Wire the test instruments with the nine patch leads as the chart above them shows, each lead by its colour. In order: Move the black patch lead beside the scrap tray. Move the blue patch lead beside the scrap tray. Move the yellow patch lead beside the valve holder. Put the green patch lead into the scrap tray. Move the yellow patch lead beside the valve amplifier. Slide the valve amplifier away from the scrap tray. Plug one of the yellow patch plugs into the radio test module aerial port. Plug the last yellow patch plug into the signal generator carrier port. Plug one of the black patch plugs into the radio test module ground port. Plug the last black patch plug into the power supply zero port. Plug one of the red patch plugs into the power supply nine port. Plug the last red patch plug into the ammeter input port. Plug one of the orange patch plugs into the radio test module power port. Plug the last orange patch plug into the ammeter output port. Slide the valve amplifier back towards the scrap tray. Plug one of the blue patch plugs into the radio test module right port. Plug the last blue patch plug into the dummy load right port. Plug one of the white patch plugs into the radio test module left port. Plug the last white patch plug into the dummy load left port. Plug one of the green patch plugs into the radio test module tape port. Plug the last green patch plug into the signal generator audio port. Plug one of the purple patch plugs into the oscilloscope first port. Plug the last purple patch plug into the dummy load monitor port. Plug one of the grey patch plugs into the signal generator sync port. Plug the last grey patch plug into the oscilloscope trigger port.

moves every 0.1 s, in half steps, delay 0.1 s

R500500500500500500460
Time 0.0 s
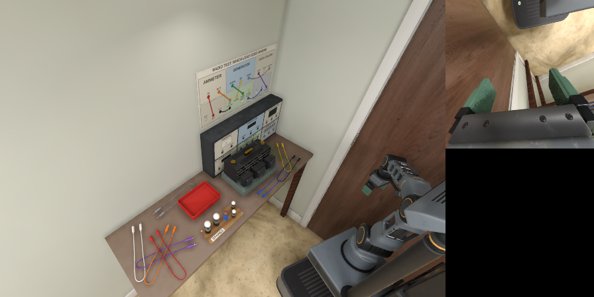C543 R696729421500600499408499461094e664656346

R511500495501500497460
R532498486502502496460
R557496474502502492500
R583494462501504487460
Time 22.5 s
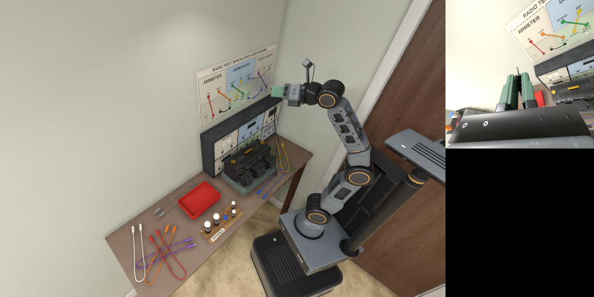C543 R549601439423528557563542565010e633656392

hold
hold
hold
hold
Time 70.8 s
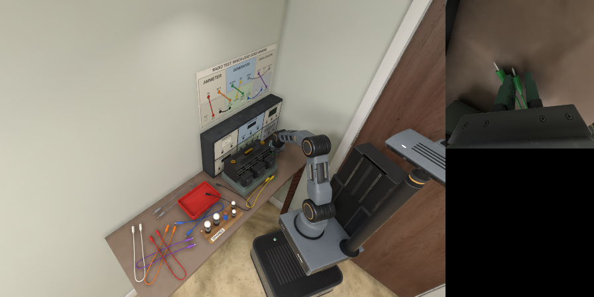C543 R591759519501597524600500496020e609667437

hold
hold
hold
hold
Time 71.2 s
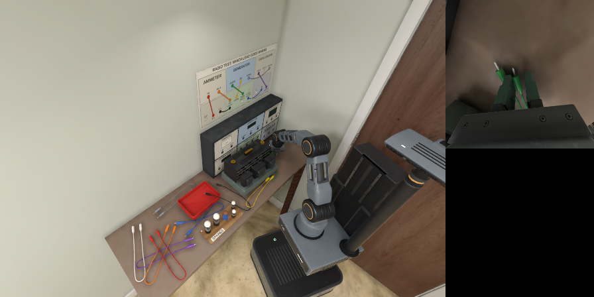C543 R591759519501597524600500496020e609667437

hold
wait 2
R500502500
R500508500
R502512499
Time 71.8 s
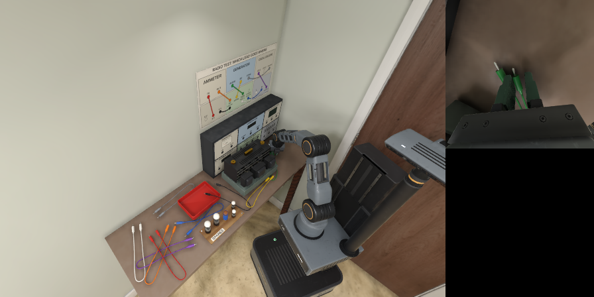C543 R591759519501597524600500496020e609667437

R500500500
hold
hold
hold
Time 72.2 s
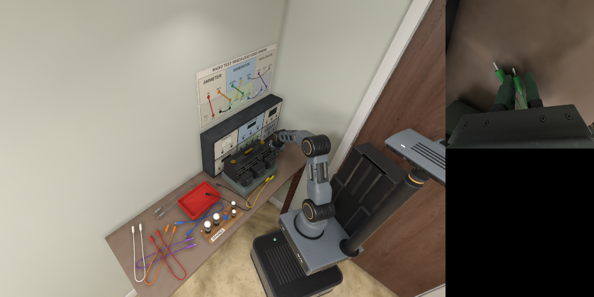C543 R591759519501597524600500496020e609667437

hold
hold
hold
hold
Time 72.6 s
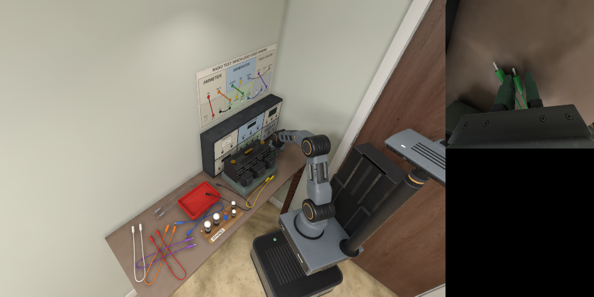C543 R591759519501597524600500496020e609667437

hold
R500500500500500500534
hold
hold
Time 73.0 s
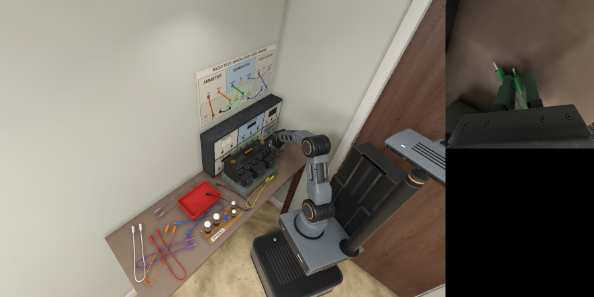C543 R591759519501597524600500496021e609667437

hold
hold
hold
hold
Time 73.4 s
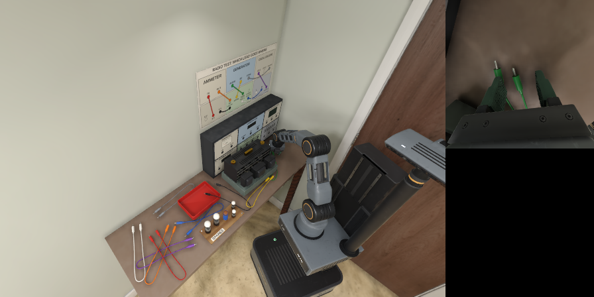C543 R591759519501597524600500496054e609667437

hold
hold
R502492499
R502484499
R502484499
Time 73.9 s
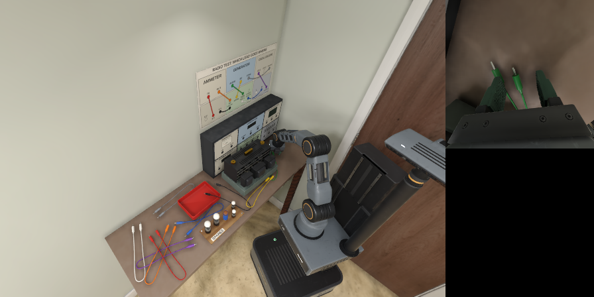C543 R591758519501597524600500496054e610666436

hold
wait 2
R498500501500500500466
R498502501
R498502501
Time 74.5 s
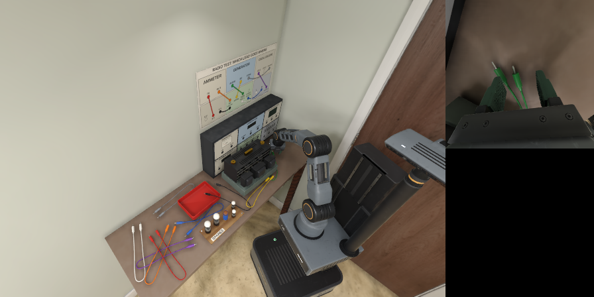C543 R591757519501597524600500496054e610666436

hold
R498502501
R500508500
R500512500
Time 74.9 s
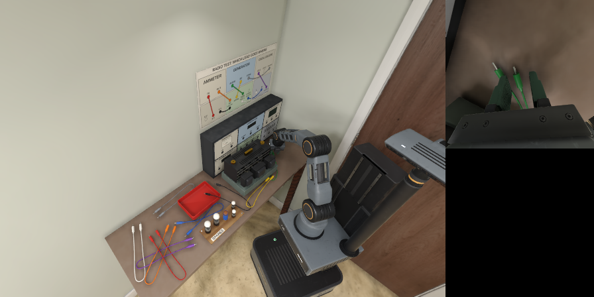C543 R591757519501597524600500496029e609666436

R500512500
R500510500
R500510500
R500512500
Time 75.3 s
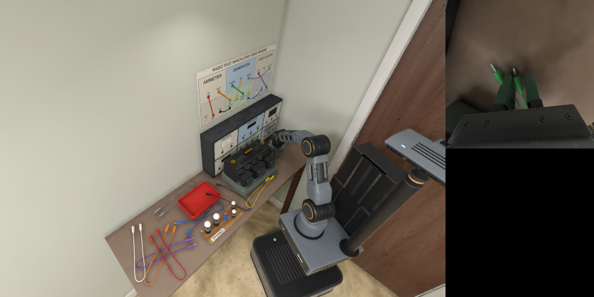C543 R591760519501597524600500496020e609667437

R500512500
R500512500
R500500500
hold
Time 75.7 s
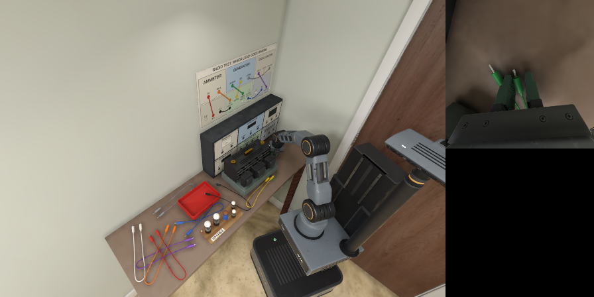C543 R591761519501597524600500496020e609667438

hold
hold
hold
hold
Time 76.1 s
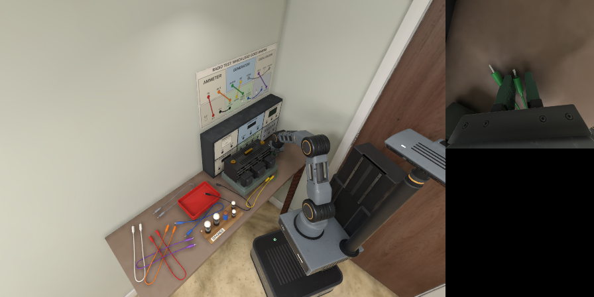C543 R591761519501597524600500496020e609667438

R500500500500502500480
hold
hold
hold
hold
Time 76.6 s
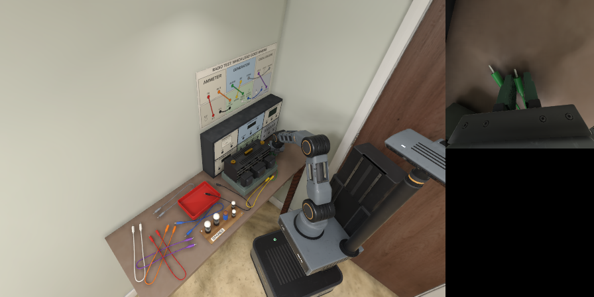C543 R591761519501597524600500495011e609667438

hold
hold
hold
R512474500506498498500
R526448500512496497500
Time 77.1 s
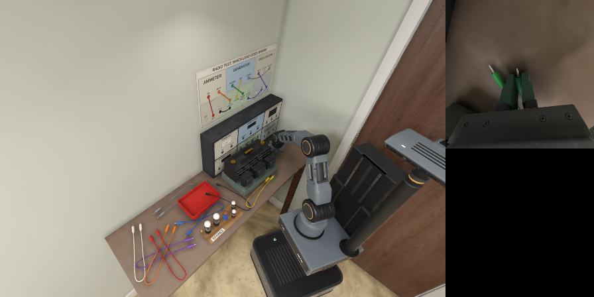C543 R592759520502597525600499496010e609667436

R535426503517494496500
R536420507518494495500
R532412515521496496500
R525408517522496497500
